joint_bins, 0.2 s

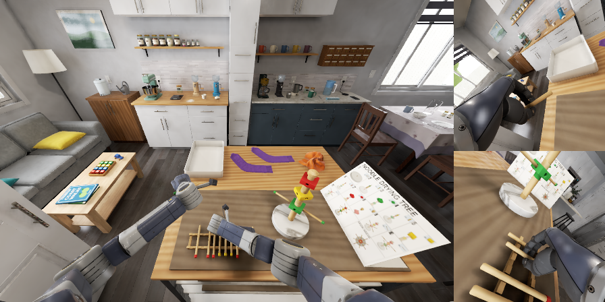R joints -17 40 -62 32 12 -99 144, 448 -107 904, 0 -17 -99, 0 -99 17, 5, tips 15 36 124, 24 57 125, 6 57 125, -10 40 61, -21 39 55. L joints 37 44 -81 92 -9 -83 76, 585 192 1131, 27 15 -95, -83 -46 -31, 4, tips 15 -37 124, 23 -57 124, 6 -57 124, -10 -43 56, -22 -42 51. Torso joints 837. Base. Head 0 37. Camera 121 1 1712, 79 0 -61, 0 -100 0

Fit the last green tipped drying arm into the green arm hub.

128 128 128 128 128 128 128 0 128 128 128 128 128 128 128 128 128 128 128 127 127 128 127 128 128 128 128 128 128 128 0 128 128 128 128 128 128 128 128 128 128 128 128 128 128 128 128 128 128 128 128 128
